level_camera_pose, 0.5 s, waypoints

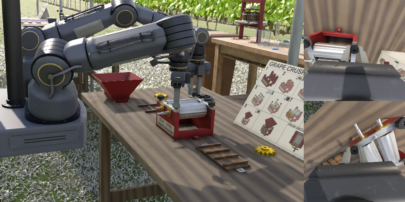R 102 383 1338, 0 100 -1, 7 1 100, 22. L 184 384 1522, 0 100 0, 91 0 41, 24. Base. Camera 519, 1 27 96, 100 -4 0
R525596585500600499507501600022 L546596631500600500591500541024 B500500500

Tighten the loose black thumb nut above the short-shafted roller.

R525596585500600499592500538000 L546596631500600500576501434000
